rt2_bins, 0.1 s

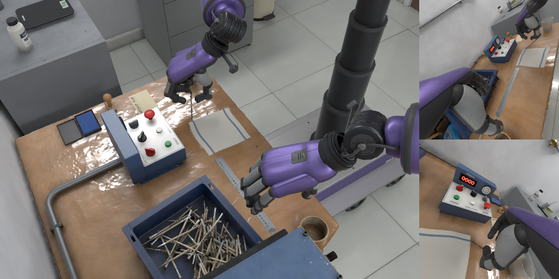R 652 -170 57, 0 -1 -100, 89 -45 0, 14, tips 29 52 196, 30 108 199, 11 75 130, -18 70 116, -37 68 105. L 633 360 156, 0 0 -100, -82 57 0, 112, tips 26 -13 218, 37 -151 219, 7 -151 219, -22 -152 213, -48 -156 191. Camera 1043 774 1129, -27 -55 -79, -87 50 -5

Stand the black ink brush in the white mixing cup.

0 128 128 128 128 128 128 241 128 129 128 128 128 128 128 128 128 128 128 128 128 128 128 128 128 128 128 128 128 85 128 128 128 128 128 128 128 128 128 128 128 128 128 128 128
